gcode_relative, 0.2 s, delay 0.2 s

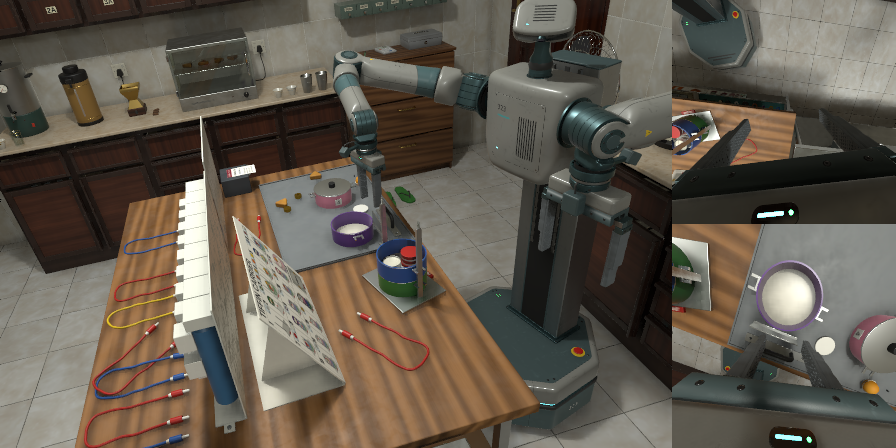R 507 -230 119, 0 1 -100, 1 -100 -1, 66. L 506 502 305, 0 0 -100, 0 100 0, 128. Base. Camera 1219 963 915, -37 -76 -53, -86 49 -11

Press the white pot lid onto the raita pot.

T1 G91 G1 X-7.6 Y-34.9 Z-15.4
T2 G91 G1 X-0.1 Y-0.4 Z0.2
